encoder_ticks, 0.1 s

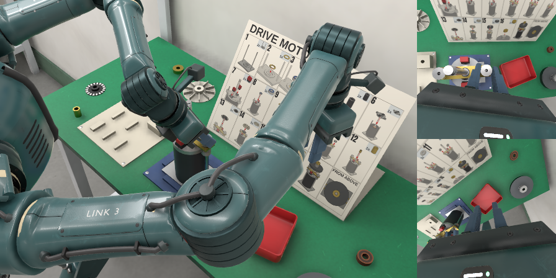R joints 109 34 -98 68 -76 99 -147, 559 -240 1046, -1 0 -100, 2 -100 0, 26. L joints 104 1 -97 103 -110 90 108, 435 -71 975, 56 6 -83, 9 -100 0, 24. Torso joints 347. Base. Camera 186 -603 1587, 30 62 -73, 90 -43 0
3289,2439,930,2825,1181,3171,372,26,3232,2055,941,3215,794,3077,3278,24,347,0,0,2048

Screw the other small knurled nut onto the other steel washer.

3289,2439,930,2825,1181,3171,372,26,3232,2055,941,3215,794,3077,3278,38,347,0,0,2048
